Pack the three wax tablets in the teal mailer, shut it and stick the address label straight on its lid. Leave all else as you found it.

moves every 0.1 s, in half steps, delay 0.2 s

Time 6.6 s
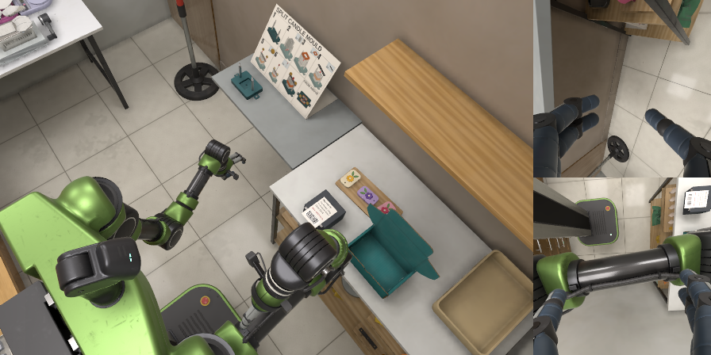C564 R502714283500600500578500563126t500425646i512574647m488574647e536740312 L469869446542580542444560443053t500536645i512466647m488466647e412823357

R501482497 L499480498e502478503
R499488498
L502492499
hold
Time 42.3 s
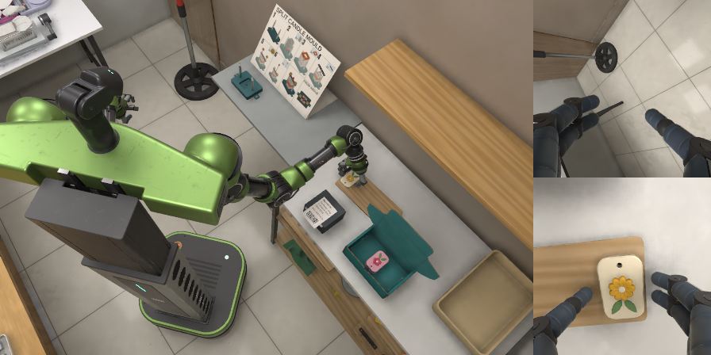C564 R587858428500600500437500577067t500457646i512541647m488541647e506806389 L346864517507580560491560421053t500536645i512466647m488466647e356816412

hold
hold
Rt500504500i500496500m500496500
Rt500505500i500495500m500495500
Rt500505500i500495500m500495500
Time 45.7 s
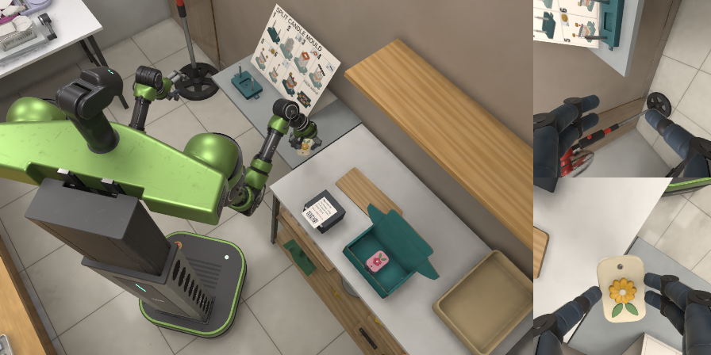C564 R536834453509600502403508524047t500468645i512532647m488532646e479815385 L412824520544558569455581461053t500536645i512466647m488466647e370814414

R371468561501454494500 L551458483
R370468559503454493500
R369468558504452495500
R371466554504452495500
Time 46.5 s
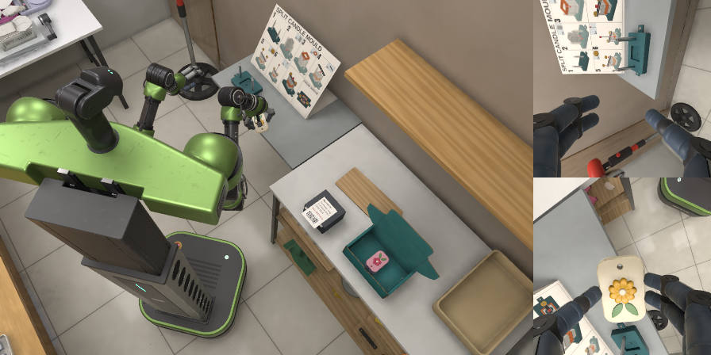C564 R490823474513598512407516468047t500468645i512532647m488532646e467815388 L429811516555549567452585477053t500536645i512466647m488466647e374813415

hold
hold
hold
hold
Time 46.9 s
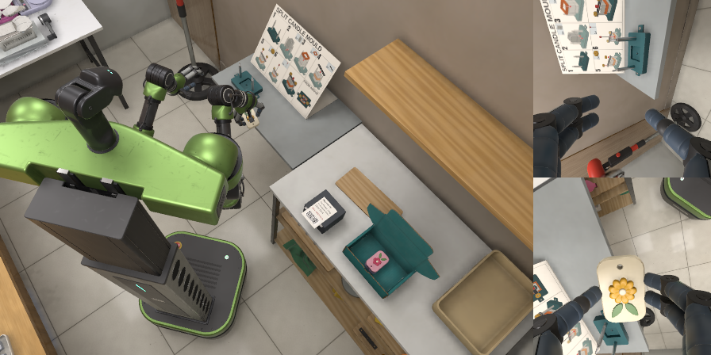C564 R484821476512598514409517462047t500468645i512532647m488532646e466815388 L429811516555549567452585477053t500536645i512466647m488466647e374813415

hold
B497495496
B491487488
B484476479
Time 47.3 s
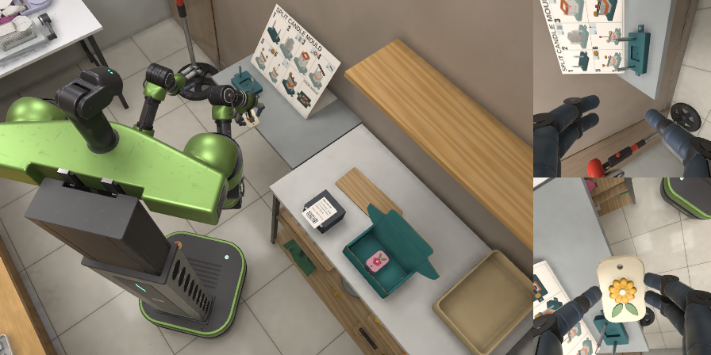C564 R485821475512598514409516462047t500468645i512532647m488532646e466815387 L429812516555549567453585477053t500536645i512466647m488466647e375813415

B477467471
B472459464
B467453458
B463448453
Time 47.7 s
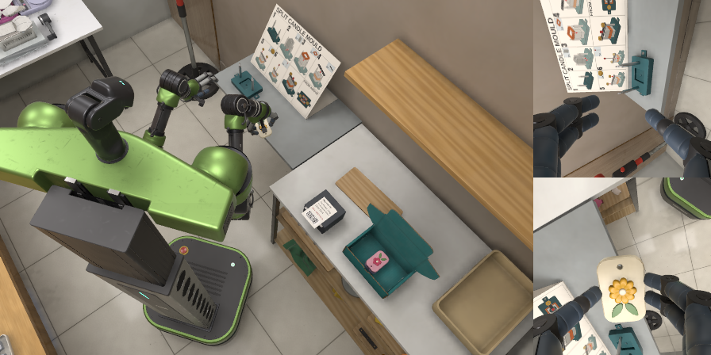C564 R504821458513598513406516469047t500468645i512532647m488532646e479815371 L452811502560549563451585480053t500536645i512466647m488466647e390813406

B460445450
B459444449
B460444449
B462446451
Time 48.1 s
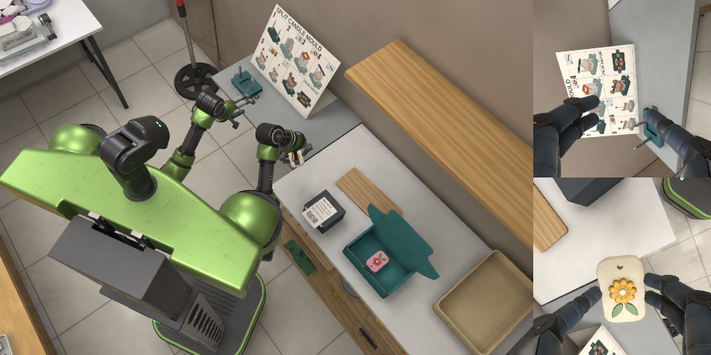C564 R536821422515598511403516483047t500468645i512532647m488532646e498815341 L490811474568549554448585487053t500536645i512466647m488466647e415813387

B464450454
B468455459
B474462466
B480470474
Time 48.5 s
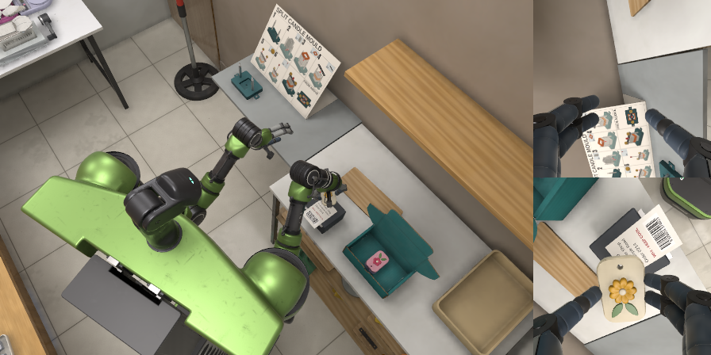C564 R561821385516598509401516496047t500468645i512532647m488532646e512815309 L522811442575550544447585495053t500536645i512466647m488466647e436813367

B486480482
B493490491
hold
B500500499
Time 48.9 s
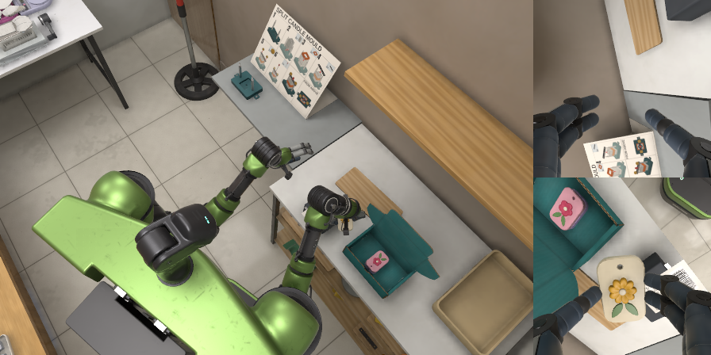C564 R569821368516598508401516501047t500468645i512532647m488532646e517815297 L534811427577550540447585498053t500536645i512466647m488466647e444813358

B500499499
B499497498
B498496497
B497495496
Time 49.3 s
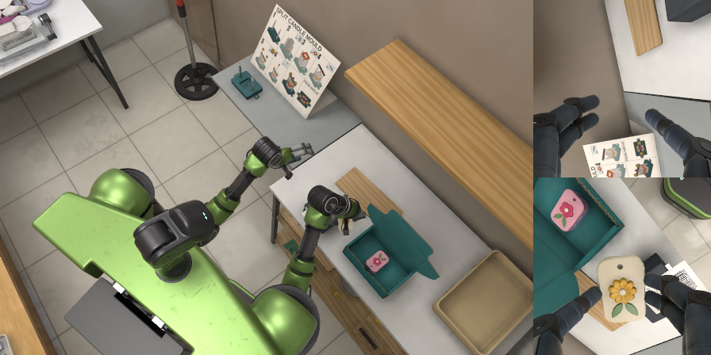C564 R569821369516598508401516501047t500468645i512532647m488532646e517815295 L534812428577549540447585497053t500536645i512466647m488466647e444813357

B496495496
B496495495
B496494495
B496493494
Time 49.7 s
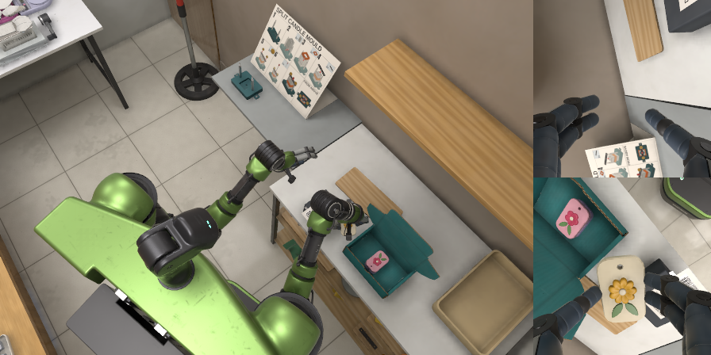C564 R571821364516598508401516503047t500468645i512532647m488532646e518815292 L537811424578549539447585498053t500536645i512466647m488466647e446813355

B495493494
B495492493
B494491493
B494491492
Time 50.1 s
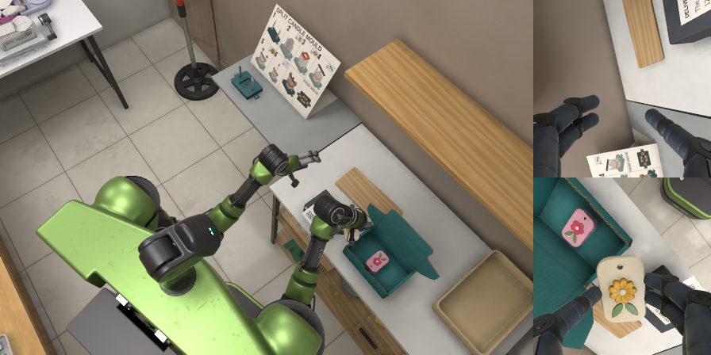C564 R574821358517598507401516505047t500468645i512532647m488532646e520815287 L541811419578549537447585499053t500536645i512466647m488466647e449813351

B494492492
B494491492
B494490492
B494490491
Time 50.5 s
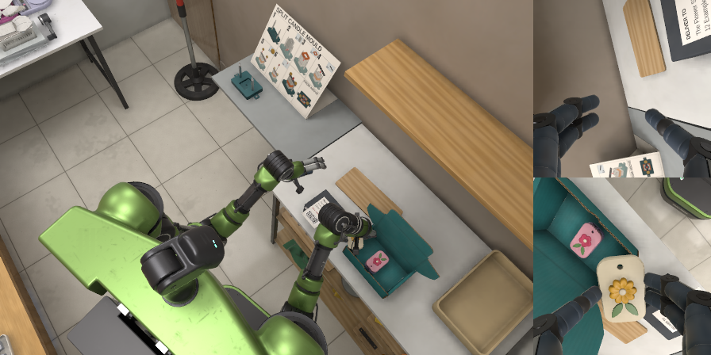C564 R577821352517598507402516507047t500468645i512532647m488532646e521815283 L545811413579549536447585500053t500536645i512466647m488466647e451813348

B494491491
B493491492
B494491492
B494491492
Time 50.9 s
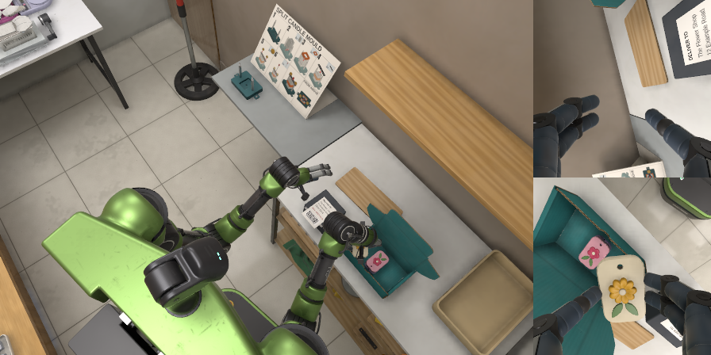C564 R580821344517598507402516509047t500468645i512532647m488532646e522815277 L550811406580550534447585502053t500536645i512466647m488466647e454813344

B494491492
B494491493
B495492493
B495492493
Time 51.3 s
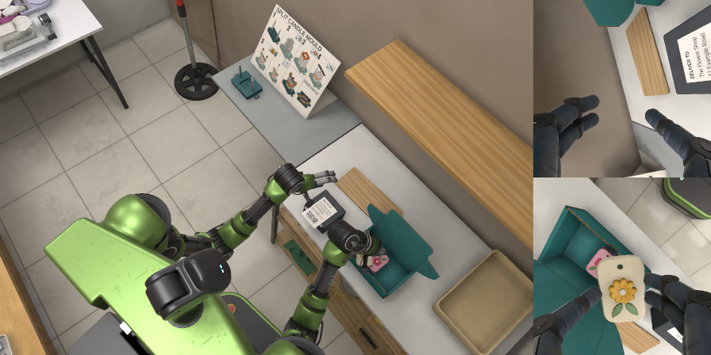C564 R583821337517598506402516511047t500468645i512532647m488532646e524815269 L554811399581549532447585503053t500536645i512466647m488466647e457813338

B495493493
B496493494
B496494495
B497495496
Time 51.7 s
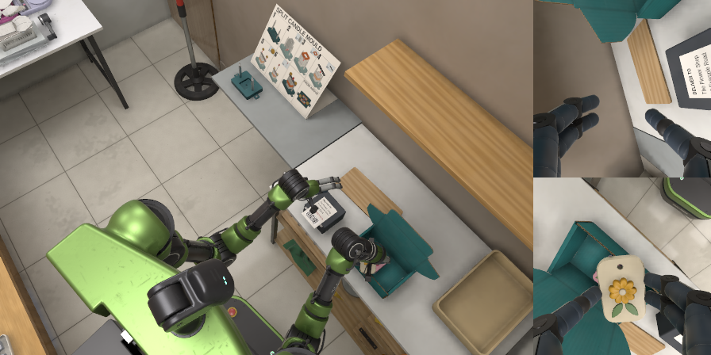C564 R585821331517598506402516513047t500468645i512532647m488532646e524815266 L557811394581549530447585504053t500536645i512466647m488466647e459813335

B497496496
B498496497
B498497497
B498498498
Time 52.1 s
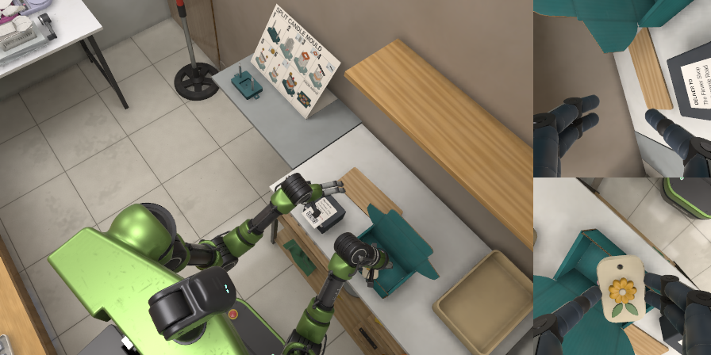C564 R587821327517598506402516514047t500468645i512532647m488532646e525815262 L560811390582549529447585504053t500536645i512466647m488466647e461813332

hold
hold
hold
hold
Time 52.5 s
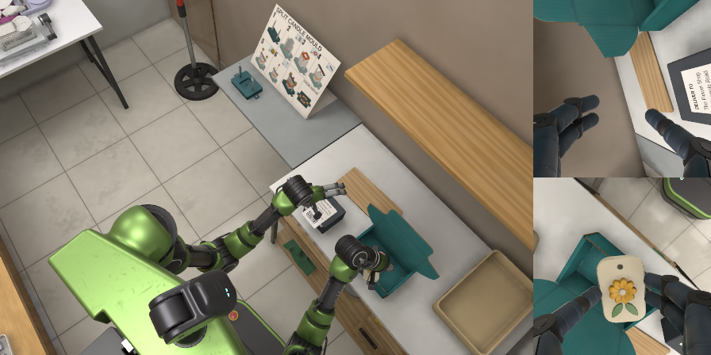C564 R587821326517598506402516515047t500468645i512532647m488532646e525815261 L560811389582549529447585505053t500536645i512466647m488466647e461813332

hold
hold
hold
hold
hold
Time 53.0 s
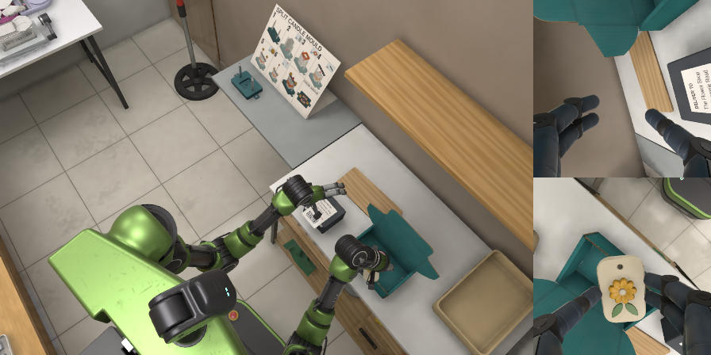C564 R587821326517598506402516515047t500468645i512532647m488532646e525815261 L560811389582549529447585505053t500536645i512466647m488466647e461813332

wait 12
R501500502
R515514512503508501500
R532530529505516504500
R554550546509524506500
R569562558511530507500
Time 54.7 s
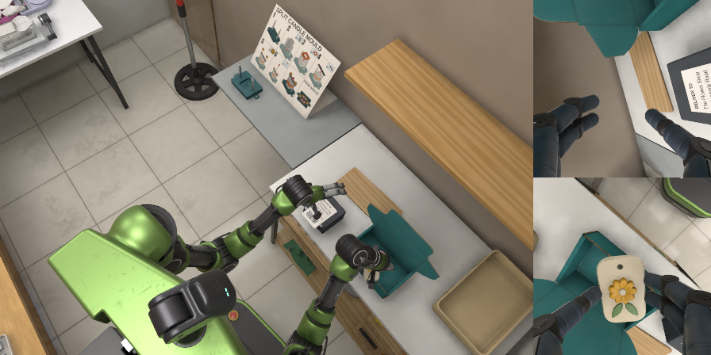C564 R589824328517598506403515519047t500468645i512532647m488532646e526815262 L560811389582549529447585505053t500536645i512466647m488466647e461813332

R568562557513530506500
R556550548510526505500
R534530528507516503500
hold
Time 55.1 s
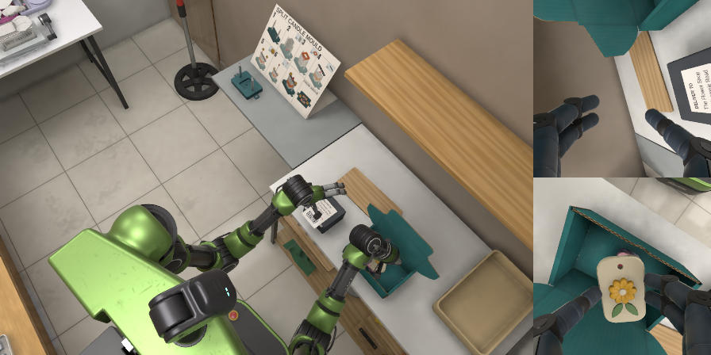C564 R599833337514599509406510534047t500468645i512532647m488532646e532812268 L560811389582550529447585505053t500536645i512466647m488466647e461813332

hold
hold
hold
R500514500498500504500
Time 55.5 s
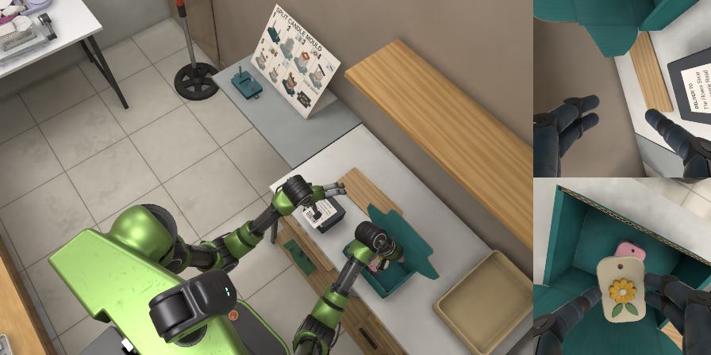C564 R602836340513599510408508539047t500468645i512532647m488532646e534810271 L560811389582549529447585505053t500536645i512466647m488466647e461813332

R501530502495500508500
R504550502490500514500
R505558504487500517500
R507560503487500517500
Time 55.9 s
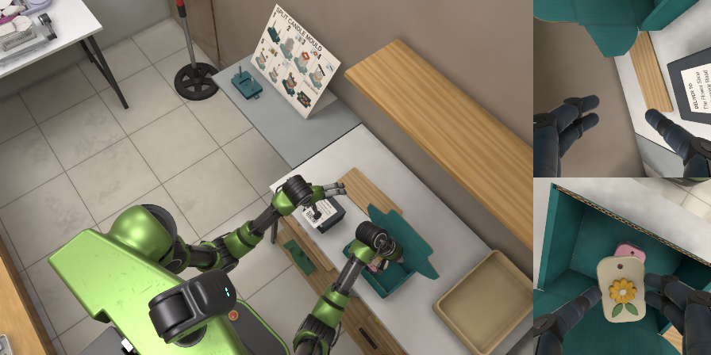C564 R602839340511599509408507538047t500468645i512532647m488532646e535809272 L560811389582549529447585505053t500536645i512466647m488466647e461813332

R505550504490500514500
R504536502
R501524502
R499512498
